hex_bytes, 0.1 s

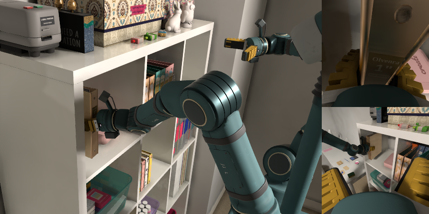R 277 257 1085, -94 10 -31, -32 -10 94, 87. L -203 472 878, -89 27 36, 38 0 93, 32. Camera 643, 3 42 91, 100 -8 0

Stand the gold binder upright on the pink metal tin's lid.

80080080080080080000A80D80A7FF800800800C06
